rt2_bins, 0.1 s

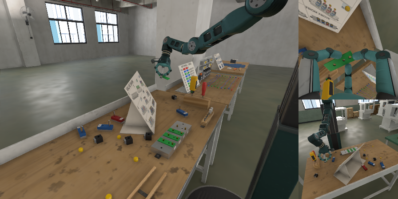R 633 -168 226, 26 -12 -96, 45 -86 23, 31, tips 0 -26 136, 18 11 136, -21 12 136. Base. Camera 19 772 493, 57 -73 -38, -79 -61 1

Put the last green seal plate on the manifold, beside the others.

0 127 129 129 124 116 125 226 128 128 128 128 128 128 128 128 128 128 128 128
